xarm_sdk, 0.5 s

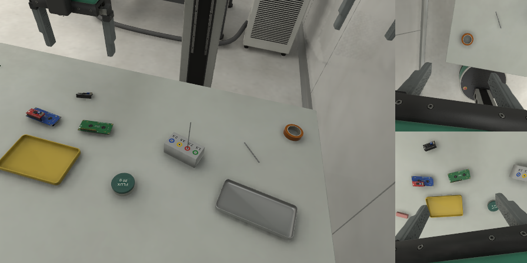R 668 -186 246, 0 0 -100, 0 100 0, 110. L 558 363 318, 3 -2 -100, -5 -100 2, 95. Camera 1122 73 552, -67 -1 -74, -13 99 10
right.set_servo_cartesian([667.9, -185.7, 246.3, -179.9, -0.1, 180.0])
right.set_gripper_position(850)
left.set_servo_cartesian([557.7, 363.2, 318.3, 178.9, -2.0, -2.8])
left.set_gripper_position(731)

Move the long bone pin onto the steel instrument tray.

right.set_servo_cartesian([668.1, -186.0, 246.1, -180.0, -0.1, 180.0])
left.set_servo_cartesian([595.2, 284.7, 276.6, 174.5, -13.9, -17.9])
left.set_gripper_position(554)
